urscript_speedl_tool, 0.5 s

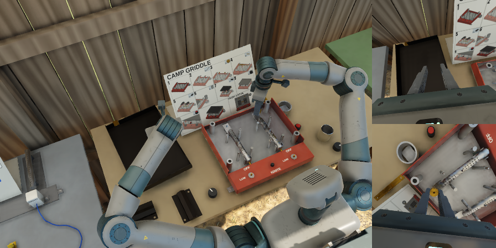R 263 1145 873, 0 100 0, -40 0 -92, 26. L -153 1045 710, -22 82 53, 93 0 37, 41. Base. Camera 1239, -4 82 58, 100 5 0

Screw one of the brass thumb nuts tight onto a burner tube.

speedl(in_tool([-0.005, -0.003, 0.008, 0.00, 0.00, 0.00]), a=5) # right
rq_move(216) # right
speedl(in_tool([0.000, 0.000, 0.000, 0.00, 0.00, 0.00]), a=5) # left
rq_move(174) # left
set_base([0.000, 0.000, 0.000])
